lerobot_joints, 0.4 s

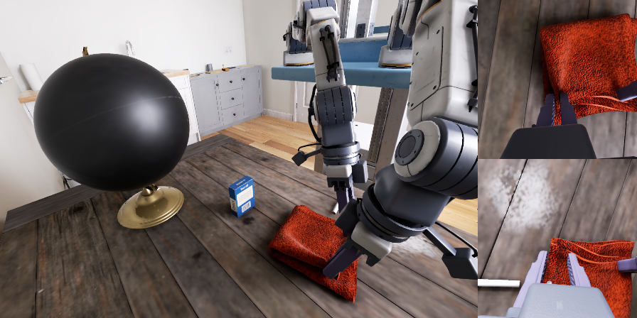R joints -43 78 50 16 37 -74, 726 289 28, 10 31 -95, 95 25 18, 30. L joints 21 78 48 23 59 -112, 839 317 34, 6 -34 -94, -98 -21 1, 8. Torso joints 736. Camera 1092 426 381, -53 -71 -46, -77 63 -9
{"right_j1.pos": -43.3, "right_j2.pos": 78.2, "right_j3.pos": 49.7, "right_j4.pos": 15.6, "right_j5.pos": 36.6, "right_j6.pos": -74.4, "right_grip.pos": 37, "left_j1.pos": 21.5, "left_j2.pos": 78.3, "left_j3.pos": 48.4, "left_j4.pos": 23.0, "left_j5.pos": 59.3, "left_j6.pos": -112.4, "left_grip.pos": 10, "t1.pos": 736.4}

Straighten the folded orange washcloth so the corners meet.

{"right_j1.pos": -43.0, "right_j2.pos": 79.7, "right_j3.pos": 46.2, "right_j4.pos": 15.1, "right_j5.pos": 38.5, "right_j6.pos": -74.0, "right_grip.pos": 29, "left_j1.pos": 21.5, "left_j2.pos": 78.3, "left_j3.pos": 48.3, "left_j4.pos": 23.0, "left_j5.pos": 59.3, "left_j6.pos": -112.3, "left_grip.pos": 9, "t1.pos": 736.4}
